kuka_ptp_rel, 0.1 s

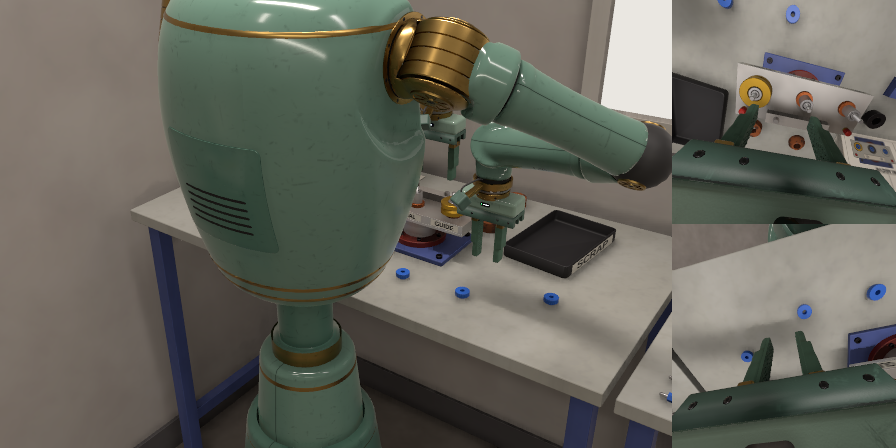R joints 53 50 -90 122 81 -94 104, 297 -196 111, 0 0 -100, 0 100 0, 32. L joints 75 10 -94 84 104 -98 106, 429 -3 183, 1 0 -100, 0 100 0, 67. Torso joints 500. Base. Camera -816 -721 798, 70 55 -46, 61 -79 -3

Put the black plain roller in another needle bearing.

L: PTP_REL {A1 0.36, A2 4.00, A3 0.29, A4 2.61, A5 0.32, A6 -0.02, A7 -1.46}
